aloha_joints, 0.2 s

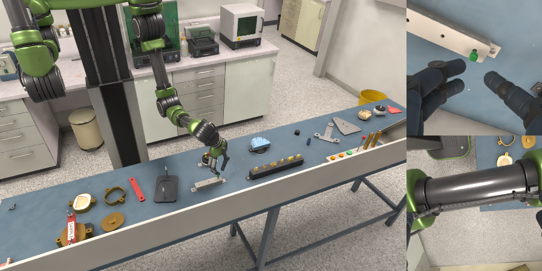R joints -5 82 124 -3 115 2, 277 -198 1552, 0 0 -100, 100 0 0, 126, tips 0 -75 146, 12 74 147, -12 74 147. L joints 10 14 92 -38 -100 -87, 564 369 949, 19 -1 -98, -32 95 -7, 19, tips 0 19 146, 12 -17 147, -12 -17 146. Torso joints 726. Base. Camera 1337 4 1853, -72 27 -64, 36 93 -1
[0.179, 0.251, 1.606, -0.655, -1.749, -1.513, 0.15, 0.000, 0.019, 0.146, 0.012, -0.017, 0.147, -0.012, -0.017, 0.146, -0.085, 1.423, 2.162, -0.060, 2.002, 0.041, 1.00, 0.000, -0.075, 0.146, 0.012, 0.074, 0.147, -0.012, 0.074, 0.147, 0.726, 0.000, 0.000, 0.000]

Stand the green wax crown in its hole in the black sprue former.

[0.177, 0.249, 1.523, -0.646, -1.681, -1.455, 0.16, 0.000, 0.019, 0.146, 0.012, -0.017, 0.147, -0.012, -0.018, 0.147, -0.085, 1.423, 2.162, -0.060, 2.002, 0.041, 1.00, 0.000, -0.075, 0.146, 0.012, 0.074, 0.147, -0.012, 0.074, 0.147, 0.726, 0.000, 0.000, 0.000]
